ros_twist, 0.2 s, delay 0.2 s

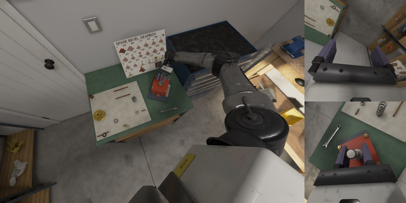R 464 -398 982, -19 72 -66, 97 26 0, 35. L 486 395 1433, 0 0 -100, 0 100 0, 94. Base. Head -45 68. Camera 200 -40 1627, 26 -26 -93, -71 -71 0

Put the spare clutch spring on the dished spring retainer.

right_twist: {linear: {x: 0.012, y: 0.042, z: 0.146}, angular: {x: -0.01, y: -0.01, z: 0.02}}
right_gripper: {position: 0.035}
left_twist: {linear: {x: 0.000, y: 0.000, z: 0.000}, angular: {x: 0.00, y: 0.00, z: 0.00}}
left_gripper: {position: 0.094}
cmd_vel: {linear: {x: 0.000, y: 0.000}, angular: {z: 0.00}}
head: {pan: 0.00, tilt: 0.00}
